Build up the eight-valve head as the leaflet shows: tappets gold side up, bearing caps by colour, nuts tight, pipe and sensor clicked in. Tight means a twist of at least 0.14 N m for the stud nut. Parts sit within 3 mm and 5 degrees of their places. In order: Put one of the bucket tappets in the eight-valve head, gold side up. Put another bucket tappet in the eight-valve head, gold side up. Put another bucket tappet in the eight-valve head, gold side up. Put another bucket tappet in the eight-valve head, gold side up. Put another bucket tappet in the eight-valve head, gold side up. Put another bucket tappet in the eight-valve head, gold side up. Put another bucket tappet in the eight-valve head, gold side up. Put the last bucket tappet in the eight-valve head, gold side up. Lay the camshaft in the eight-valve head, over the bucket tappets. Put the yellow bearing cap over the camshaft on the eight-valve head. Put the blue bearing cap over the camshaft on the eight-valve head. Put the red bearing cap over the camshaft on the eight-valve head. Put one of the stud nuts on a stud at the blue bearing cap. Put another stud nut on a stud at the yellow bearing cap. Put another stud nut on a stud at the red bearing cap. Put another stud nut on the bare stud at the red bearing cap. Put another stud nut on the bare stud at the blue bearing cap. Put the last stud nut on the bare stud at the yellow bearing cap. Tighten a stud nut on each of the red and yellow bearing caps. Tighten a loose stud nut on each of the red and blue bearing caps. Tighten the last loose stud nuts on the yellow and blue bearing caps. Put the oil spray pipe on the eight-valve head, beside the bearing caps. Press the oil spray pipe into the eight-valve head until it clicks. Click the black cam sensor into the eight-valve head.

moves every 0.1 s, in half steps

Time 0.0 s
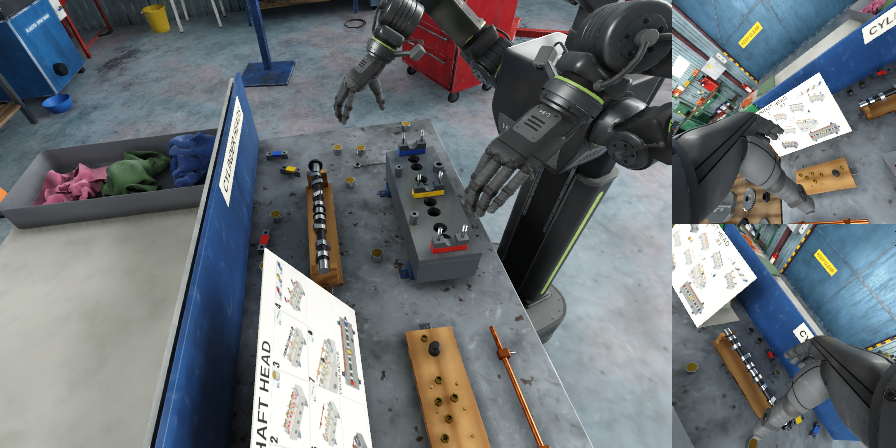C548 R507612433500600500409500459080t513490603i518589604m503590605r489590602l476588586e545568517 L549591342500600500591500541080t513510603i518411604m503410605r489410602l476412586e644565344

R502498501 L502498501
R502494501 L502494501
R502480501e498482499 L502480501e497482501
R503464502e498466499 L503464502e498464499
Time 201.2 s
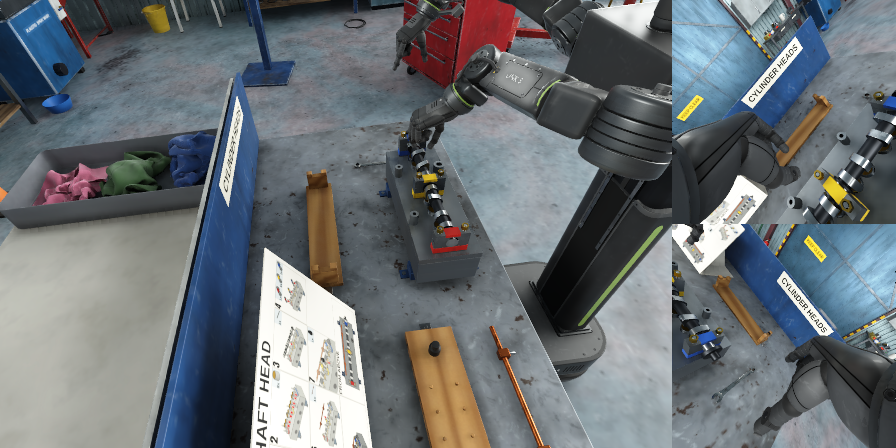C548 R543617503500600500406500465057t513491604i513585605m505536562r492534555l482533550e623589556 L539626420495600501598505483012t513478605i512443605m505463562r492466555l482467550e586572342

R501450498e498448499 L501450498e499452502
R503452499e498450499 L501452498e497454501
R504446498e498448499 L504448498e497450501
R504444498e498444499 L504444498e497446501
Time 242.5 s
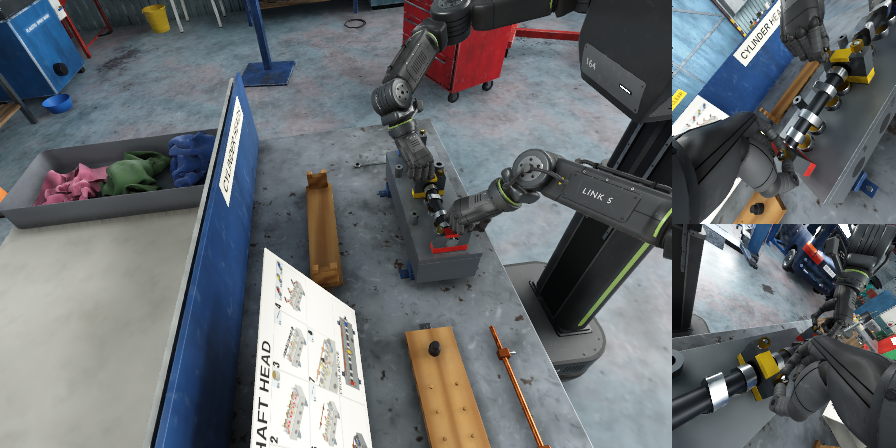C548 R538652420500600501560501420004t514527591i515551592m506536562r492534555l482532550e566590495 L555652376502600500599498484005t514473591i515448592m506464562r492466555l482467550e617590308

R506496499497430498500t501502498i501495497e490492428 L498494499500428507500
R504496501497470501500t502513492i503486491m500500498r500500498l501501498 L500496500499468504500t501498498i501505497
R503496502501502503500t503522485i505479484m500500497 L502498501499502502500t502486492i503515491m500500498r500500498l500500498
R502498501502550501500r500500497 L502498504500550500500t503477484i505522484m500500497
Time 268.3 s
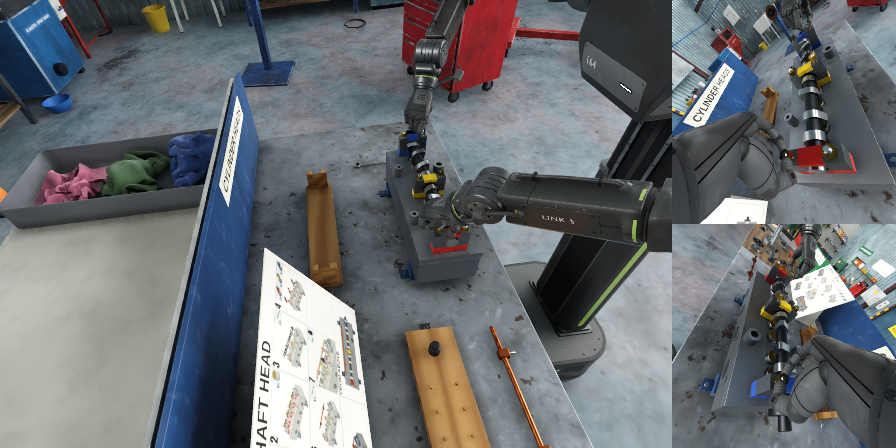C548 R548651466500600502454502411002t516528590i515550592m506536554r492534549l482533544e595579543 L542651375501600498550498414002t514471590i517450591m505463555r492467549l482467545e606579313

R504498501499628502500i501495498 L502498504504628501500t502495497i500508497m500499498l500499498e444532547
R500496500498640503500i501494497m500501499 L502498504506638499500t501495498i501507497
R499494502496620507500t501502499r500501499l500501499 L505496503506618499500t501493497i502510496r499499499
R497494501496578509500t501503499i501493496 L505496503506576499500t501492497i502511495l500499499
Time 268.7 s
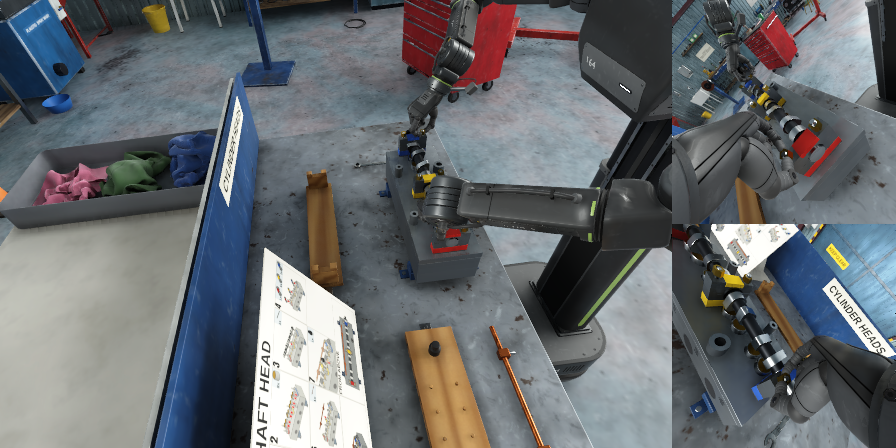C548 R548652466502600501407503462002t514529590i515550592m506537553r492535548l482534544e595587542 L542651375500600499483499402003t515472590i515450591m505463553r492465548l482466543e597584321

R500492500i501493496 Lt501491496i502512494
Rt501505498i502493496 Li502511494r500499499
Rt500504499r499501499l500501500 Lt501492496i502509495
Rt500503499i501495496 L503498499500502500500t500494497i501507496
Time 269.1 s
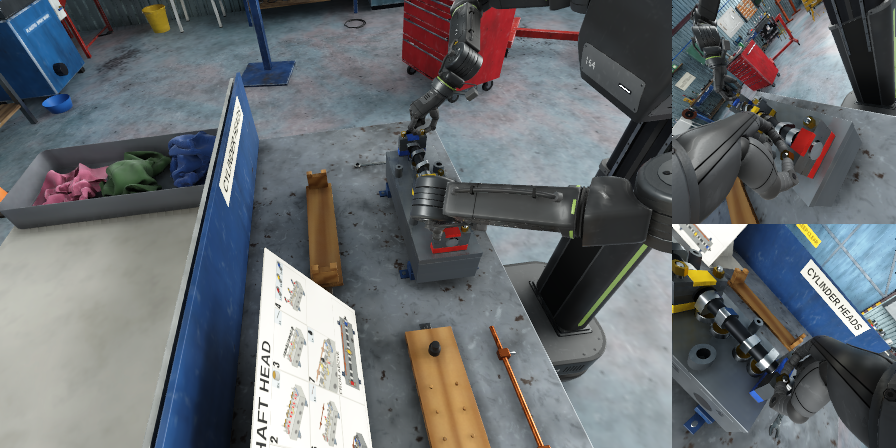C548 R548652466499600500402499478003t515528590i516549593m506537553r492536547l482535543e594589541 L542651376500600500467500405003t515472590i516451592m505462553r492464547l482465542e595585324

R501494498500500500500t500502500i500496497m500500501r500500501l500500501 Lt500496498i500505497
Rt500501500m500500503r500499502 Lt500497499i500504498l500500501
Ri500497497m500500504r500499503l501499502 L503498499m500500501r500500501
R503498499500502500500t500501500i500498499m500500502r500500501l500500501 Lt500498500i500502499
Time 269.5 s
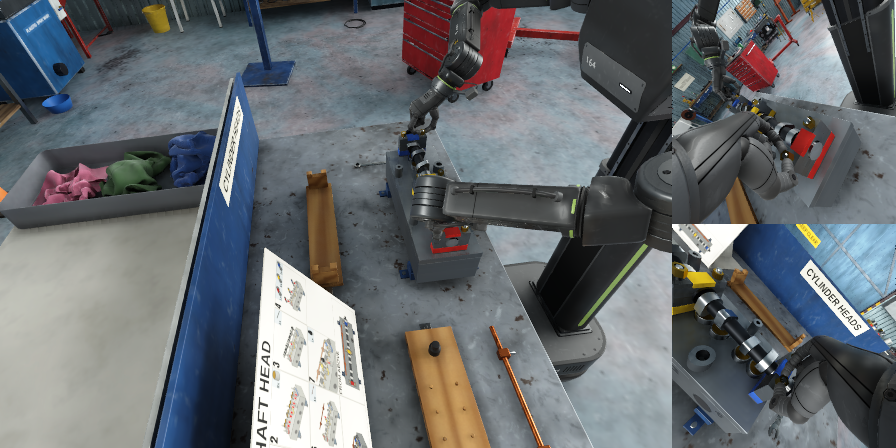C548 R547651466499600500402499478004t515526591i515549592m506537555r491535549l482535544e594589541 L542651376500600500467501406003t514473591i515451592m505462553r492464547l482465543e595585324

R504500501500506500500i500500501m500500499r500500499l500500499 L503500499500506500500t500499500i500501500
R504500501500500500500t500501499i500501501 L503500499500500500500t500500499i500499500m500500499r500500499l500500499
R503502499501458498500t500500499i500502500m500500498r500500499 L501502498499458502500t500501500i500499500m500500499e519494479
R501502498501410498500t500498499i500503500 L501502498499410502500t500502500i500498500
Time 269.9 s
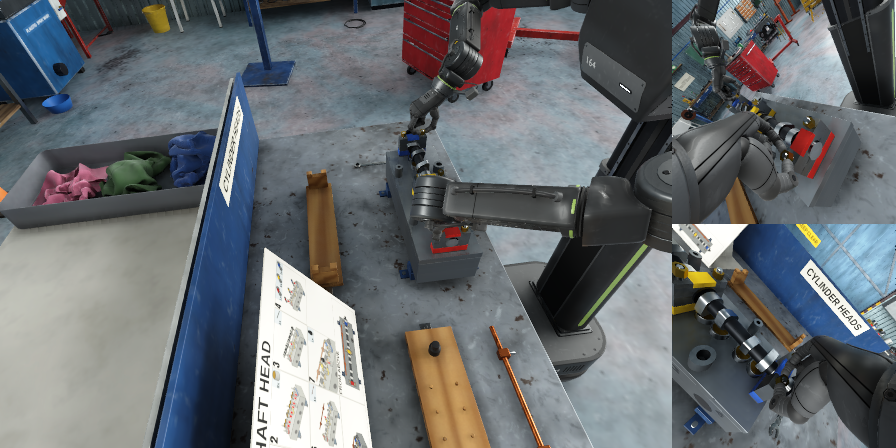C548 R548651466500600500402500478005t515526591i515550593m506537555r492535548l481535543e595589541 L542651376500600500467500406005t514474591i515450592m505462553r492464547l481465543e595585323

R503500499500382500500t500497500i500503500m500500499 L502500497500382500500t500503500i500497500e561474442
R503496499497374501500t500495500i499506500m500500501r500500501l500500501 L502496497502374501500t500504500i500496500
R498494499496380502500t500497500i499504499m500499505l500499503 L502496497503378502500i500496499
R494494498495388504500t500499500m500499506r500499505l500499502 L503496499503386502500t500501500
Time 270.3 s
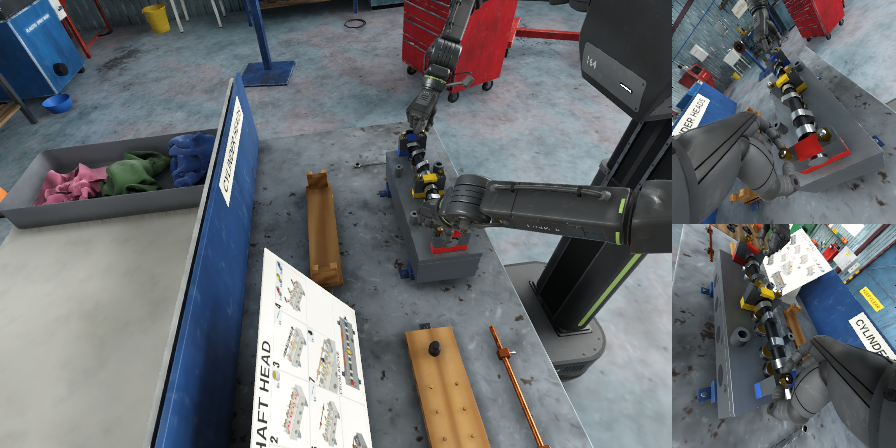C548 R549652466502600502434503425011t515523590i515555593m506537554r492535549l481534544e597582544 L542652375501600498528498404010t514477591i515446592m505463553r492464547l481465542e604580315

R492494497493394503500m500500506l501499504e467484478 L505496503506394502500m500501502r500500501l501501502e527480482
R495494497494390501500t500501500r500500503 L506496506504392501500m500500505r500501503e527524484
R501494496496382499500m500500503r500500502l501499503 L505496503503382502500m500500506r500502506l501501505e527558489
R504494493496370499500t500504500i501495500r500499503l500500502 L501494498502368504500t501496500i500504501m500500508r500501508l500501506
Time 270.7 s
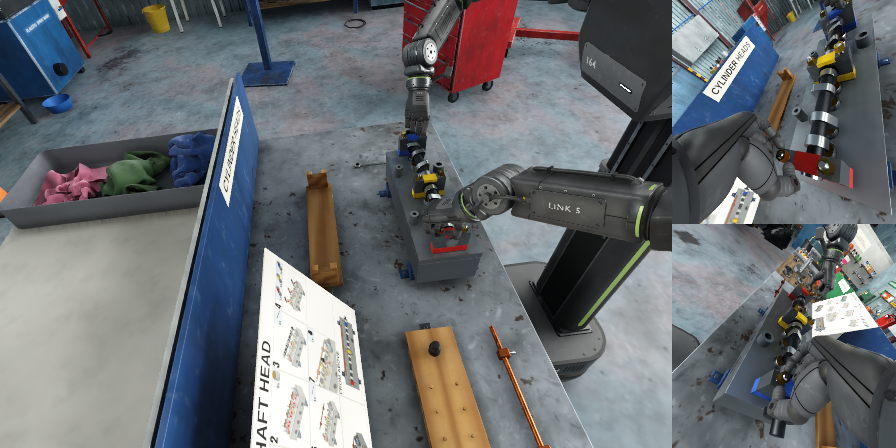C548 R547652466500600502488502401011t514523590i514557592m506537561r492534553l482533548e591581540 L543652375503600499577497437011t514477591i515444591m505463556r492465549l482466544e609581312

R506494492496360499500t500505500r500499502l500500502 L496492495500356507500t501495500l500501505
R504496493496366499500t500504500i501495500e431516423 L495492497502364508500i500505500r500500503
R505496496497400498500i500497500 L497494498500400507500i500500499
R504496498498442499500t500500499i500497498 L498494499501442506500
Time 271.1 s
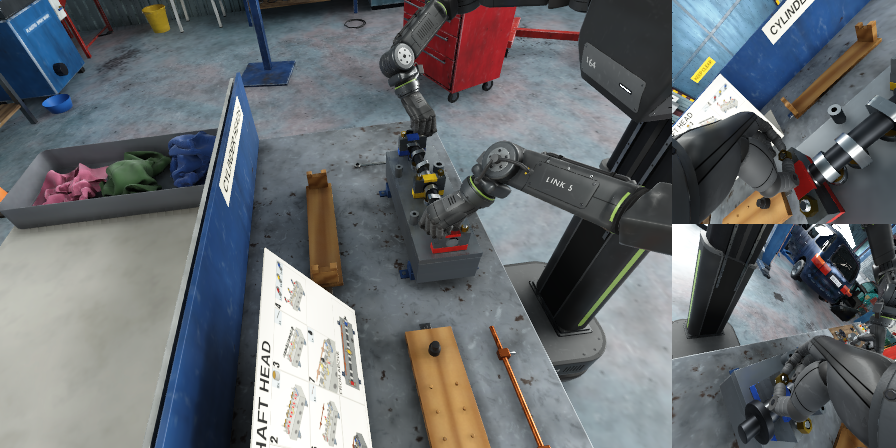C548 R548651465500600499562500422004t515527591i515551592m506536562r492534555l482533550e581584530 L542652375501600501599499511005t515473591i515448592m506463563r492466556l482467550e606589315

R506498499500480500500t501511494i502487492m500500498r500501498l500500498 L501496498498478503500t500495496i501508496m500500499r500500499
R504498501502518501500t503520487i505480485m500500497r500500497 L503498499499516502500t502484490i504518490m500500497r500500498l501499498e502490497
R502500501502566501500t503522485i504480484l501500498 L502500501498564499500t504476483i506524483r500500497
R502500504500606500500t503521487i503480486m500500497r500500498l501501498 L502500501498606499500i505521485m500500497
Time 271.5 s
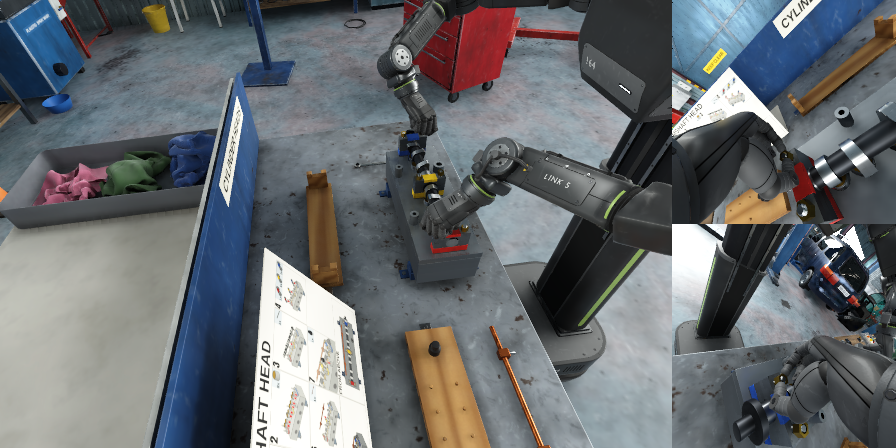C548 R548651464500600500561500420002t515527590i516549591m506536560r492534553l482533548e582584530 L542651375500600500600500509003t515473590i515451590m506463560r492466554l482467548e606589315

R501500503500630500500t503520488i504482488m500500497r500500498e564482569 L503500502498632499500t503476484m500500497r500500498l500500498
R502500504500638500500t502517491i503484491r500500498l500500498 L503500502500638500500t502479486i504519487r500500498e510444485
R502500504498632499500t502513493i503487493m500500497r500500498l500500498 L502500501502630501500t502482488i504518489m500500497r500500498l500500498
R503500502497622501500t501510495i502490495r500500498 L500500500502618504500t502487492i503515492r500500498l500500498
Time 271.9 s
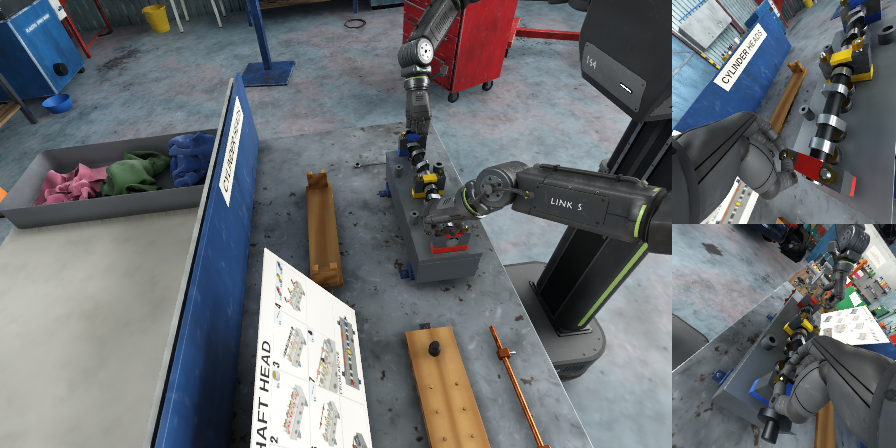C548 R547651465500600502493502400002t516528590i515549591m506536557r492534551l482534546e591580540 L542651375503600499580497440002t515471590i515450591m506463557r492466551l482467546e609581312

R506500502494616501500t500506497i501493497m500500497r500500498l500500498e537506527 L499500502502614504500t501492495i502511495m500500497r500500498
R507500500494618501500t499504498i501494498r500501498e538540523 L499500502503618502500t501494496i502509496r500500498l500499498
R507500500496624502500i501495498m500501498l500501498 L501498503504624501500t500496498i501507497m500500498r500499498
R503498499498634503500i501493497r500501499 L502498504507634500500t500497498m500499498e435532558
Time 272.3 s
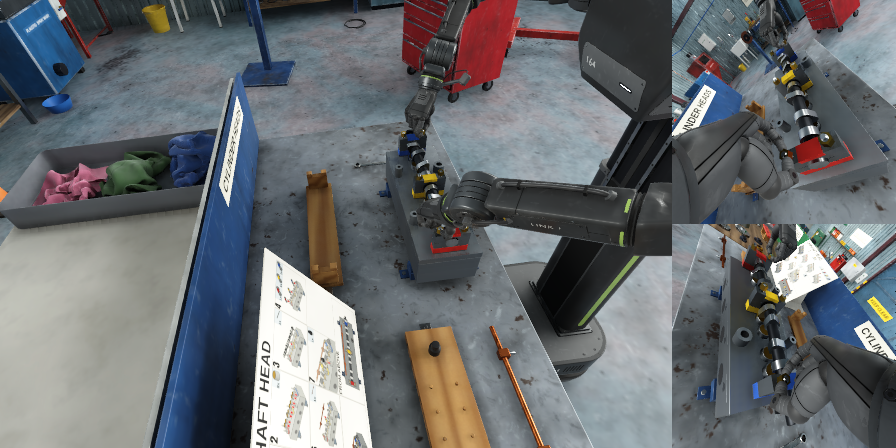C548 R548652465502600502440502420002t514528589i515550592m506536554r492534548l482534544e597583544 L542652375501600497536497407002t516472590i516450591m506463554r492466549l482466544e604583315

R500494500498636506500i501494497 L505496503507634500500t499497499i500505498m500499499e426518568
R499492502497606508500t501500500i500498499m500499501l500499501 L505496503506604499500t500499500i501502500m500500501r500501500
R499492502497558508500t500499500i500501500r500499501l500499501 L505496503503556499500t500501500i501500500r500501501l500500501
R500494500497482505500t500498500i500502500 L503496499500482500500t500501500i500498500
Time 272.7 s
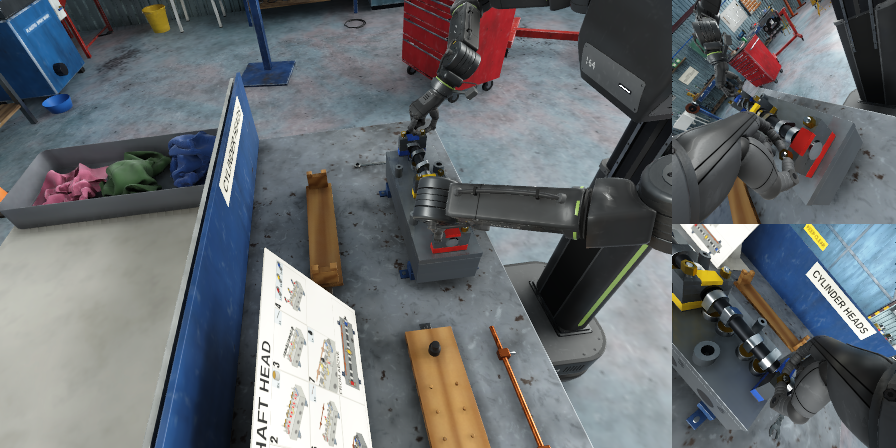C548 R548652466501600501403501476003t514527590i515551592m506536554r492535548l482534544e595590541 L542651376500600500469500405004t515473590i516450591m506463554r492466549l482466544e595585323

R501496498499418502500t500498500i500502500 L503498499500420500500t500502500i500498500e542486458
R502498497500384500500t500498500i500503500 L502498497500384500500t500502500i500497500
R502496497499374502500t500497500i499504500m500500501l500500501e501446510 L502498497502374501500t500503500i500497500
R498496499496380502500t500498500i499504500r500500501 L501498498503378502500i500497500m500500501r500500501l500501501
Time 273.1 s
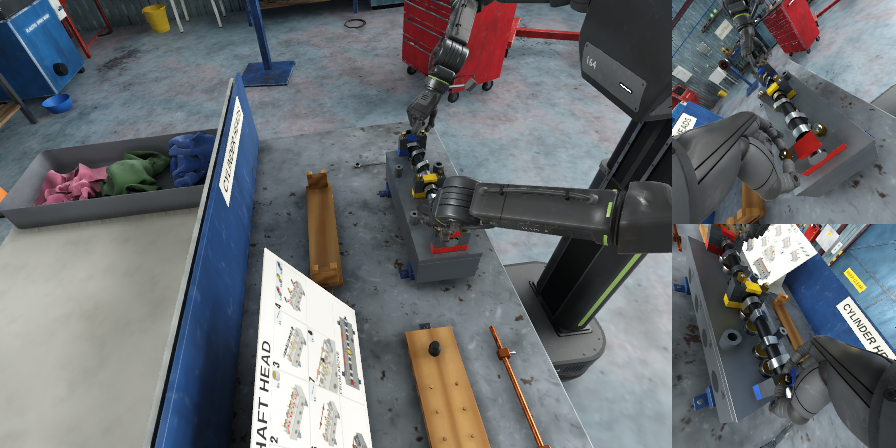C548 R549652465502600502427503431008t514525590i515554592m506536554r492534549l482534544e597585544 L542652375501600498519498402008t515475590i516447591m506463554r492466549l482466545e603582316

R494494498495388504500m500500501 L503496499503386502500m500501502
R492494497495394504500i500501500m500500504r500500503l501499503 L505496503504394501500r500500501e524478482
R495494497496390502500t500499501m500500505r500500503l501499503 L507496504504390501500t499501500i499499500m500500504r500500503l501501502e531526482
R501494496496378499500m500500505r500500503l501500503 L505496503503380502500m500500505l501501502e526558491
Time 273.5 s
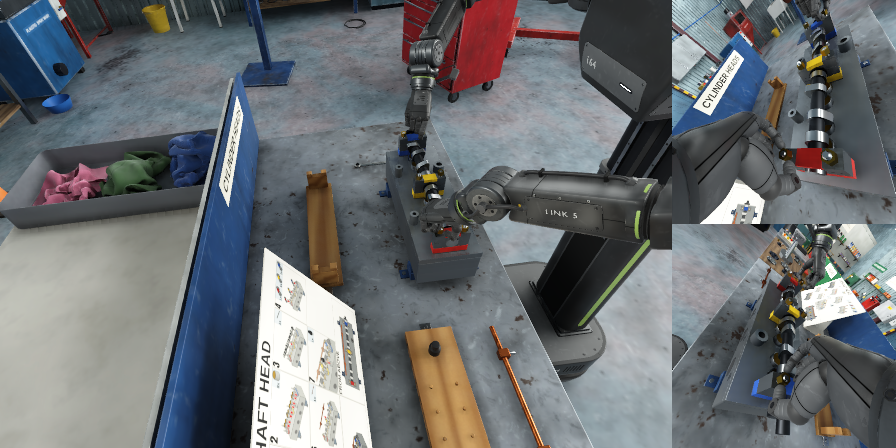C548 R547652466500600502480502402010t514524590i514557592m506536558r492534552l482533547e593581542 L542652375502600498572497431010t515477590i515445591m506464557r492467551l482467546e608578312

R504494493496366499500t501504501i501494500m499501504r500500504l500500503 L501494498501364506500t499495500i499505500m500500506r500500505l500500504
R504494493494356498500 L496492495500354507500t500495500i500505500l500500503
R504496493496368499500t500504500i500494499e430514422 L495492497502366508500
R505496496497404498500t500501500i500497499m500500501e446502437 L497494498502402508500t500498500i500499499
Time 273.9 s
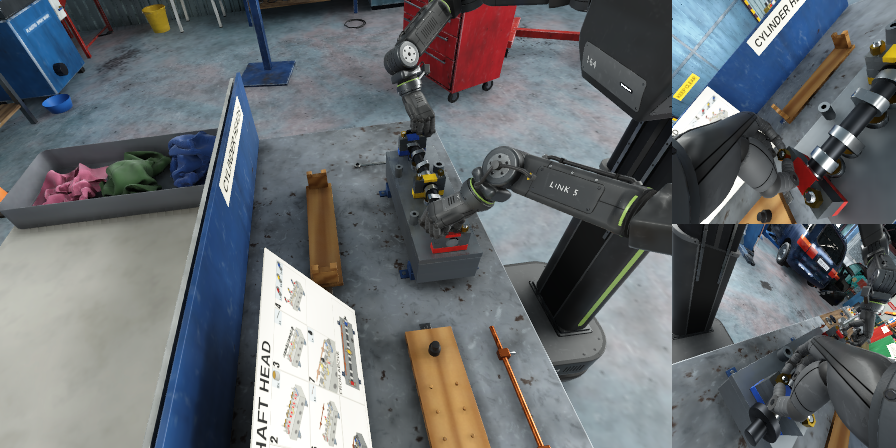C548 R548652465500600500552500415005t515526591i515552592m505537562r492534555l482533550e583585532 L543652375502600500600498498004t515473590i515448592m506464563r492467556l482467550e608588314

Rt500507496i502491495m500500499r500500499l500500499 Lt500500499i501503498
R504496498500482500500t502517489i504483488m500500497r500500498l500500498 L502498497498480503500t502489494i503513493m500500498r500500498l500500499
R504498501500522500500t503524482i505478482r500500497l501500498 L501498498497520501500t503479486i505521486m500500497l500500498e503488495
R502498501502570501500t503521485i504481485m500500497l501501498 L500498500498570499500t503477484i503521485r500500497l501500498
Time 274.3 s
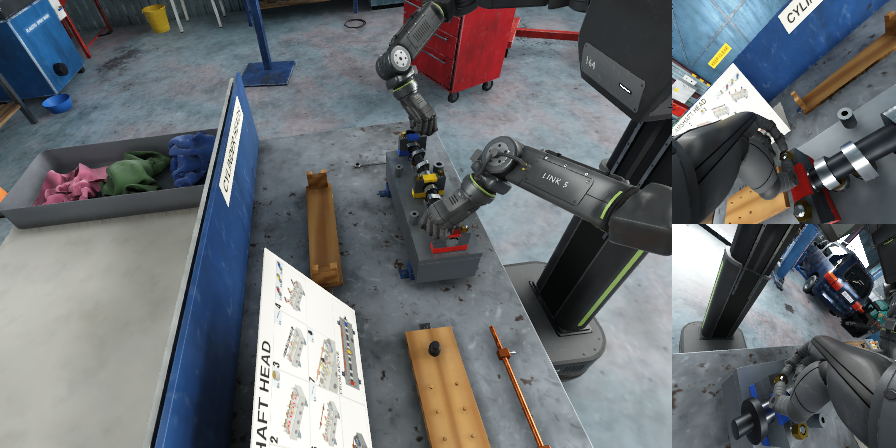C548 R548651464500600499567499426002t516528590i515549591m505537559r492534554l482533548e580584528 L542652375500600500598500518002t514473590i518452590m506464561r492467554l482467549e606590316

R503498502502610501500t502521487i504481487m500500497r500500498l501501498e554488563 L502498501499610497500t504479487i501518488m500500497l501500498
R503498502502632501500t501517489i503483489r500500498l500500498 L503500499501634498500t504478486i503519487m500500497r500500498l501499498
R502500504500638500500t501513493i503486493m500500497r500500498l500500498e561470563 L503500499502638501500t504480488i503518489r500500498l500500498e507444486
R502500504497632501500t500509495i501490495r500500498l500500498 L501500498502628504500t503484490i502515491m500500497r500500498l500500498
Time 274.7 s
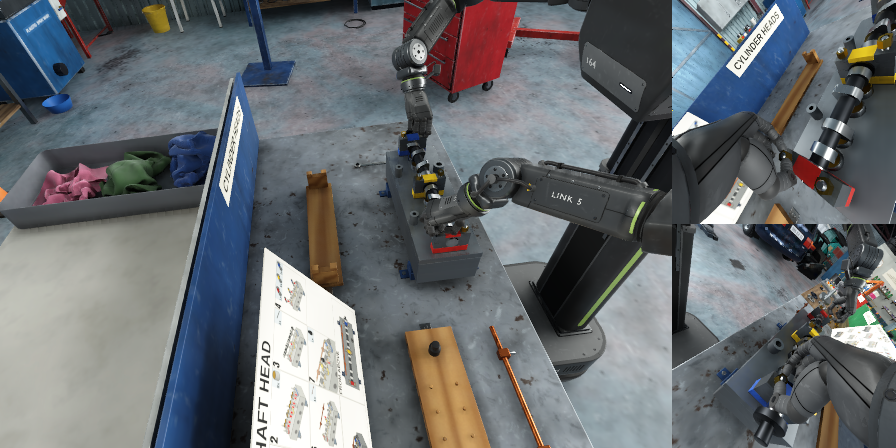C548 R547651465500600502509502400002t516528590i515549591m505537556r492534551l482533546e589581538 L542652375503600499588497453002t513472590i516450591m506464557r492467552l483467546e610583311

R505500503497622501500t500506497i501493498m500500498r500500498 L498498499504618505500t504489494i502512494r500500498l500500498
R507498500494616501500t499504498i501495498m500500498r500500498l500500498e539510528 L498498499502614504500t503493496i501509496m500500497r500500498
R507498500494616501500t499502499i501496499m500501498r499501498l500501499e536540522 L499498502502616504500t502495497i501507497r499500498l500499498
R506498499496620502500i501495498m500501500r499501499 L501498503505620503500t501496498m500499498r499499498
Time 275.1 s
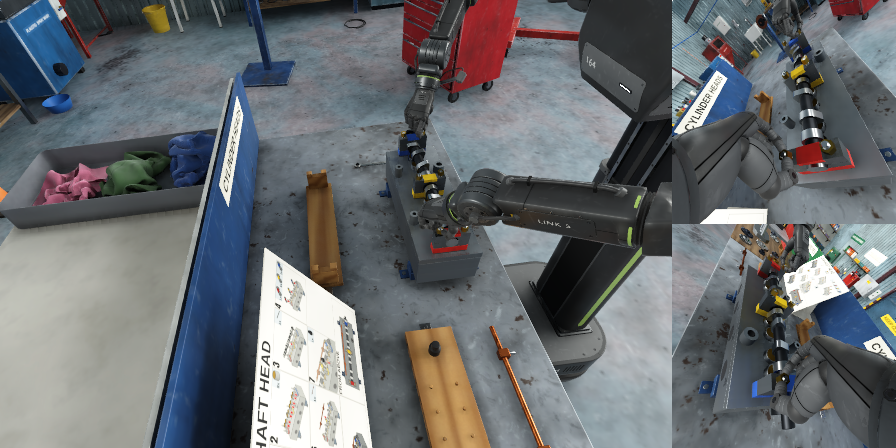C548 R548652466501600502446502416003t514528590i515551592m505537553r492534549l482534544e596580544 L542652375501600498542497409002t515472590i515450591m506464554r492467549l482467544e606582314

R503496499498632503500i501494497r499501500 L502498504506632502500
R500494500498634506500i501495498r500501500 L504498505506632499500i500505498e424518570
R497492501497606508500t500501500i500499500m500500499r501500500 L503496502506604499500t500499499i500502499m500501500r500500501
R499492502497558508500t500499500i500501500r500499500 L503496502503554499500t500501500i500499500m500501501r500501501l500500501
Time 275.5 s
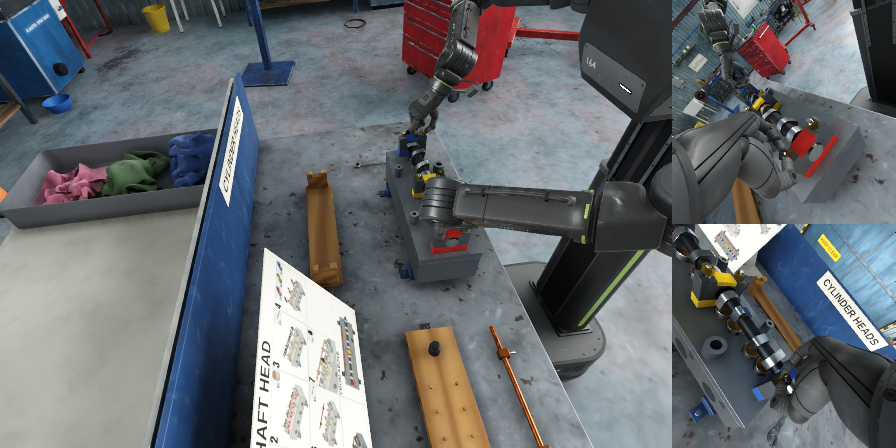C548 R548652465502600502407503462003t514528590i515550592m505538554r491535548l482534544e595589542 L542652375500600499482499402003t515472590i515450591m506463553r491466548l482466543e596585322

R499494502497482505500i500502500r500499500 L502496501502480501500t500502500
R500498500499418502500t500499499i500503500 L503498499500418500500t500502500i500498500e543484457
R501498498500384500500t500498499 L502498497500384500500t500502500i500497500
R501496498497374501500t499496501i499504500 L502498497502374501500t500503500i500497500
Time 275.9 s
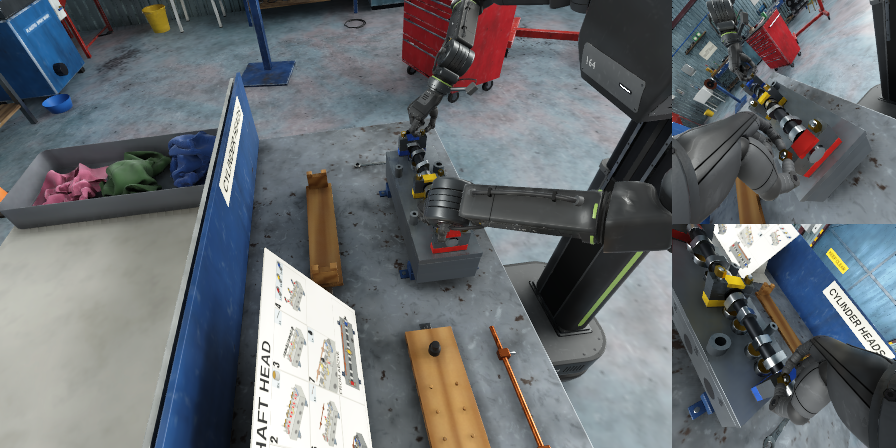C548 R548652466502600502416502446007t514526589i515553593m505538553r492534548l482534544e597586544 L542652375500600499501499400006t515474590i515447591m506464554r492467549l482466544e600583318

R498494499496378502500t500498500i499503499m500499504r500500502l500500501e487450498 L501498498502378501500i499497500m500500504r500500502l501501502
R494494498495386504500t500499500m500499505 L502496501503384502500t499502500m500500505r500500505l500501503
R492492497495390504500m500499506r500501504l500499505 L503496502503390502500m500500505r500499504l500501503e528484480
R495494497493386503500t500499501m500500505r500500503 L507496504506388502500m500500504l500500503e534532482
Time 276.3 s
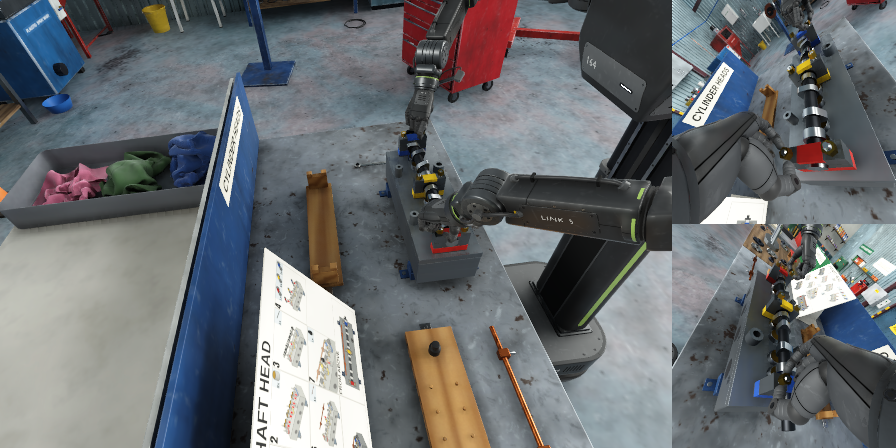C548 R548652466501600502460502408010t514524590i514556592m505537557r492534550l482534545e594580543 L542652374501600497557497418010t515477590i515445591m506464558r492467552l482467547e607578313

R500494493494376501500m500500504 L505496503505376503500r500500502e524560492
R503494492496364499500t501504501i501495500m500500503r500500503l500499502 L499494497501364506500t500496501i500504501m500500503r500500502l500500502
R504494493496354499500r500500503 L496492495500352507500
R504494493496372499500t500504500i500495500e433516424 L495492497502368508500i500505500
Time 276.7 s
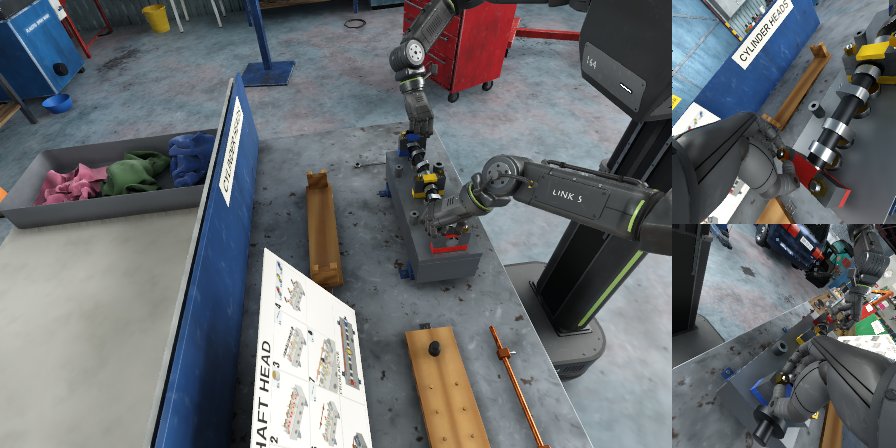C548 R548652465499600501537501407006t515526591i515553592m505536562r492534555l482533550e586584535 L543652375503600499598497481006t514474591i515446592m506464562r492466555l482467550e609587313

R503496495497408498500t500502500i500497500e449502439 L497494498500406507500t500497500i500500499
R504496498t500502498i501495498
R506498499500484500500t501513492i503486491m500500498r500500498l501501498 L503496499499484502500t500497497i501506497m500499499
R504498501500526500500t503522485i505480484m500500497 L501498498499526502500t502486491i503517491m500500498r500500498l501500498
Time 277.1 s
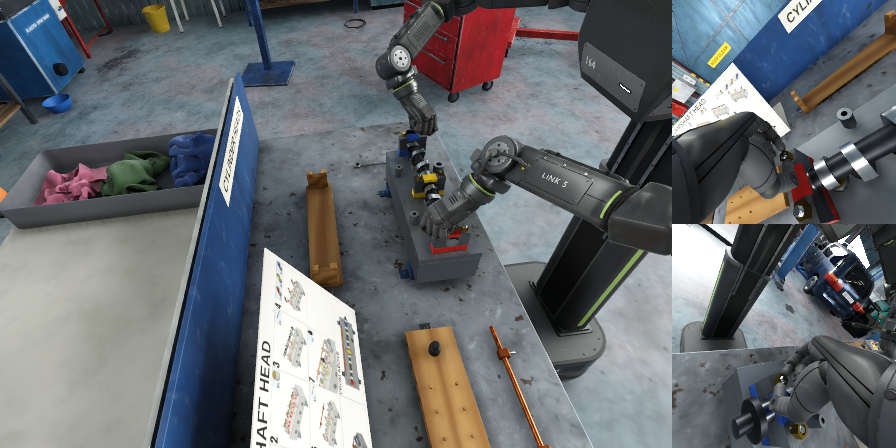C548 R548651465500600499570499428003t514527590i516550591m505536562r492534555l482533549e580584528 L542651375500600500598500520005t514473591i515448591m506464563r492466555l482467550e605591316

R502498501502576501500t502517489i503484489r500500497e534494542 L500498500500574500500t503477484i505523484m500500497
R501498503502614501500t502516492i503486492m500500497l500500498 L502500501498612499500t503480488i504518488r500500497
R502498504500634500500r500500498e564476569 L503500502500634500500t503485491i502513492m500500497l501500498
R502498504500638500500m500500497r500500498l500500498 L503498502502638501500t503486492i502512493m500500497r500500498e502446489
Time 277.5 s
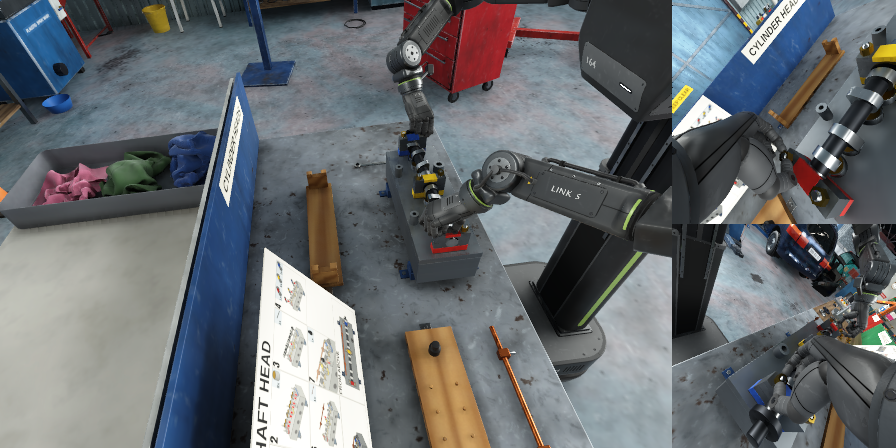C548 R547651465499600501527501404003t515527590i515549591m505536558r492534552l482533547e587582536 L542652375502600499596498470002t513472590i515451590m506464559r492466553l482467547e610586312

R502500504497630501500t501514492r500500498l500500498 L502498501503628502500t503487493r500500498l500500498
R505498503496622502500t501511494i503489494m500500497r500500498 L498496499502618504500t504489494m500500497r500500498l500500498
R509498501494618501500t500509495i502490495r500500498l500501498e540514529 L497496501502614504500t503490495r500500498
R510498499494618501500t500508496i500490495m500500498r500500498e539548524 L499496502502618504500t502491496i502512494m500500497r500500498l500499498
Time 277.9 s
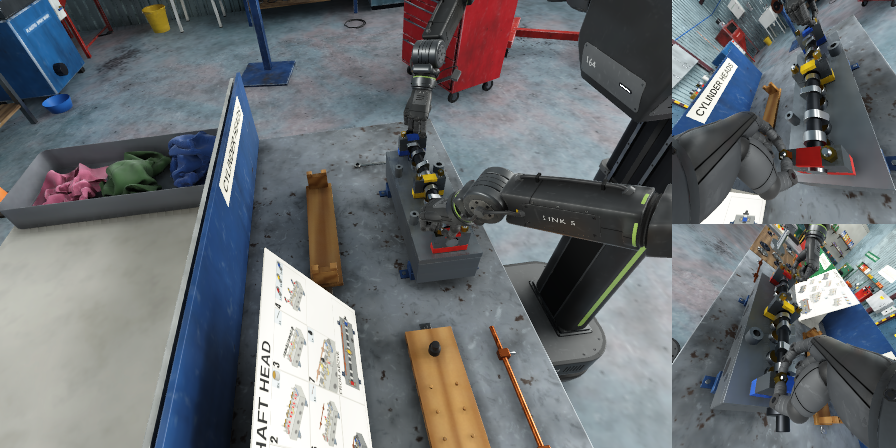C548 R547652466500600503458503409002t514529590i520549592m505536555r492534550l482534545e594579543 L542652375502600498555497416002t515472590i515450591m506464556r492467550l482467545e608582313

R506496499496626502500m500501498r500501498 L502496504506626502500t501492496i502511494r500499498
R502494501498636503500t502506498i500490495l500501499 L502496504506636502500m500499498e430526561
R499494502497630508500t502505498i502490495m500501499 L504496505506628499500t501493496r500499499l500499499
R499492502497592508500r499501499 L503496502504590501500i502510495r500499499
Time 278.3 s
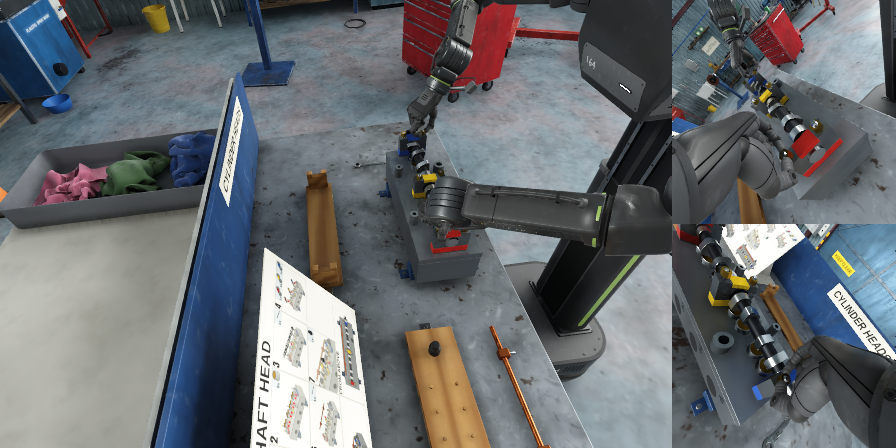C548 R548652466502600502410503457002t515529590i515551592m505537553r492535548l482535543e596588543 L542652375500600499487499401002t515472590i515450591m506463553r492466548l482466544e599586320

Rt501504498i502491495 L503496502
Rt500504498i501493496 Lt501493497
Ri501494496r500501499 Lt501494497i502508495r499499499
R503496499499502502500t500503499i501495497 Lt500498499i501505498m500499499
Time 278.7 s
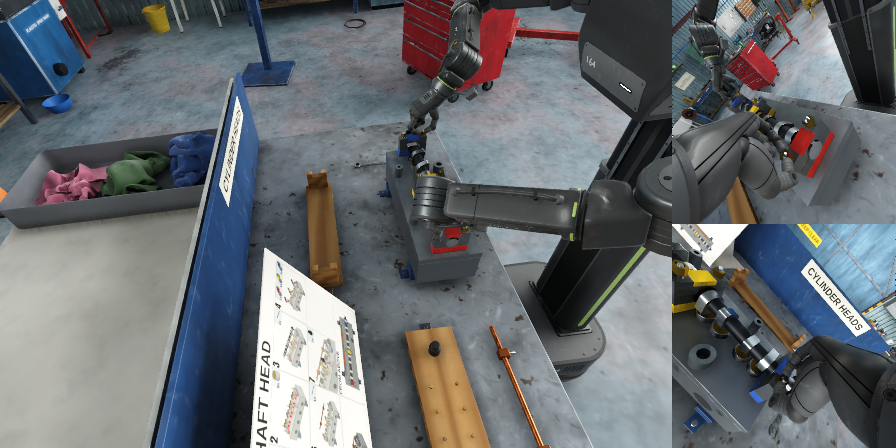C548 R548651466500600501403500478003t516528590i515549592m505538553r491536547l482535543e595590541 L542652376500600500467500406003t515472590i515451591m506463553r492465547l482465543e595587324

Ri501496498r500501500 Lt500500499i500503498
Rt500502499 Lm500500501
Rt499502499i500497498m500500501 Li500502499r500500501
R503498499500504500500t500501499i500499499 L503498499500504500500t500499500i500501500m500500501r500500501e490494508
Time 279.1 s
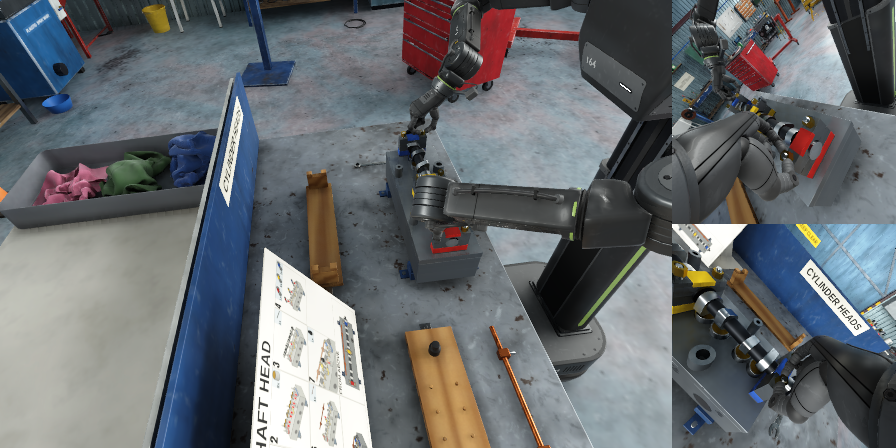C548 R548651466499600500402500478004t516527591i515549592m505538553r491536547l482535543e595590541 L542651376500600500467500406004t515474590i515451591m506462553r491464547l482465543e595587324

R503500499500506500500t500499500i500501500m500500499 L503498499500508500500i501500500m500500499r500500499
R503500499500472500500m500500499 L501500498500472500500t500501500i500499500r500500499
R501500498501422498500t500498500i500502500 L501500498500424500500t500502500i500498500m500500499
R501500498500388500500t500497500i500502500 L502500497500388500500t500503500i500498500e561482442
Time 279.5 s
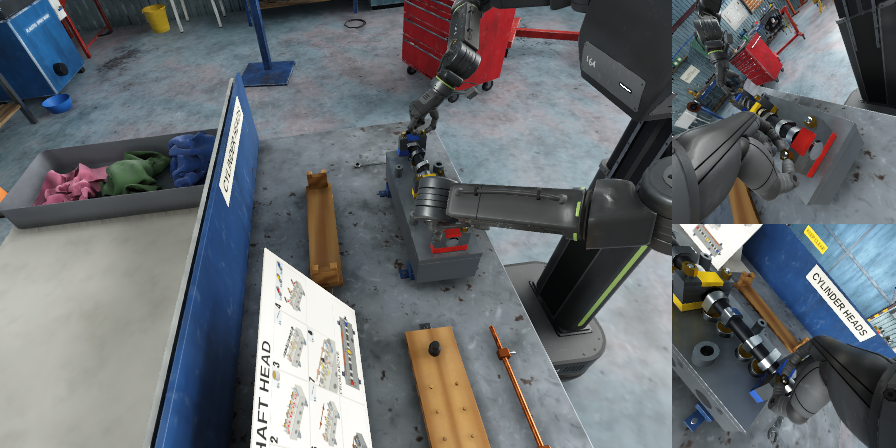C548 R548652466500600501406501465006t516526591i515551592m505538552r491536547l482535543e596589542 L542652375500600499479499402006t515474590i515449591m506462553r491465547l482465543e597585322

R504498498497374501500t500496500i500504500e507450514 L504498498502374501500t500504500i500496500
R501496498496376502500t500498500i499504499 L504496498502376501500t500502500
R496494499496384502500t500499500 L503496499503380502500
R492494497496388502500m500499504r500500501l500500502 L503496502504386501500e530476477
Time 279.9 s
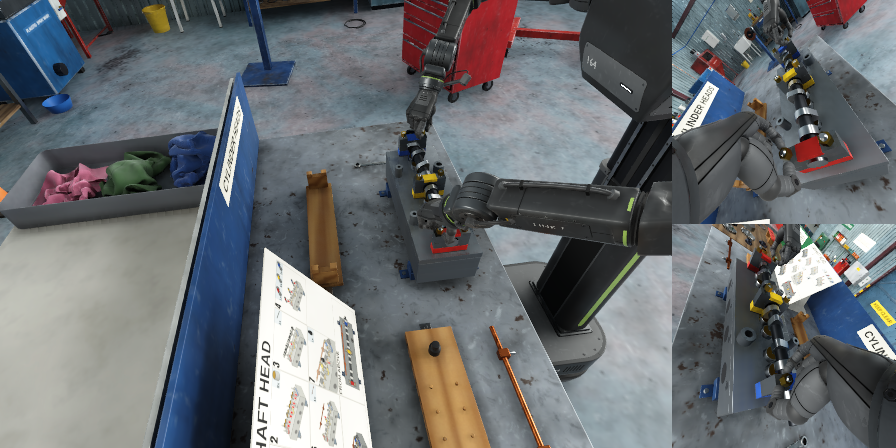C548 R549652465501600502443502418011t516523590i515555591m505538552r491536547l482535543e596582544 L542652374501600497539497408011t515477590i515446591m506462552r491465547l482465543e606580314

R495494497496386502500t499500500i500501500m500498506r500498505l500498504 L507496504506386502500i499499500m500501504r500502502l501502502e535522480
R499494494494376501500m500499507r500499503l500499503 L505496503505378503500m500502506r500501505l500502504e528556490
R504494493494364501500t499504500i500496500m500500507r500498507l501498505 L501496498502366504500t500496500i500504500m499501509r500501508l500502507
R506494492494356498500t499505500r500499505l501499504 L496492495500354507500
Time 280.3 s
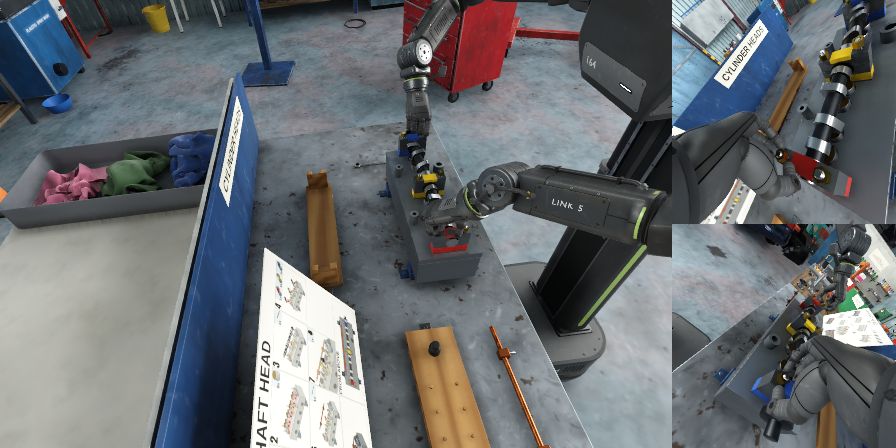C548 R547652465500600502514502401009t515523590i514555591m505536560r491535552l482533547e589583538 L543652375503600499591497458009t515477590i515445591m505464559r491466552l482467547e610585311

R504494493494366498500t500504500i501495500e428514421 L495492497500362507500t500496500i501505500
R505496496497400498500e446500437 L497492498500398507500i500499500
R504496498498442499500t501502498i501496498m500500499 L499496497501440506500t500498501
R506496499500478500500t501511493i502489493m500500498r500500498l500500498 L502496497499478504500t500500499i500503498
